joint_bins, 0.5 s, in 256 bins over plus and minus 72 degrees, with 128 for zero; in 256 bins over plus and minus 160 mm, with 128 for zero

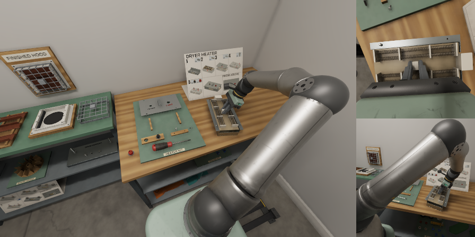R joints 77 45 46 91 -11 64 -106, 454 -334 70, 11 35 -93, 96 -30 0, 15. Torso joints 451. Camera 6 122 641, 63 -24 -74, -35 -94 0

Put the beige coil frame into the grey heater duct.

126 132 125 129 126 123 127 19 128
